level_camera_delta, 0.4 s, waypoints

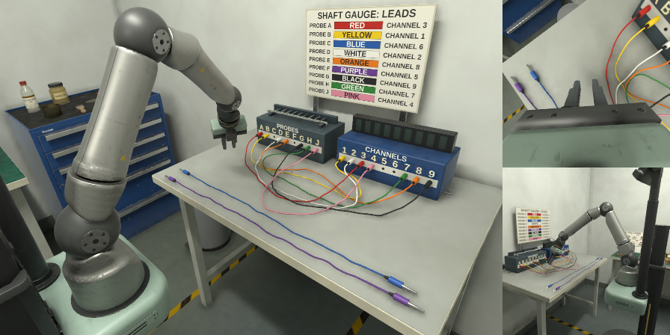R -111 447 1009, -12 87 48, 97 0 24, 22. Base. Camera 557, -4 47 88, 100 7 0

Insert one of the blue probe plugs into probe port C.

R364509503500445500500 B500500500
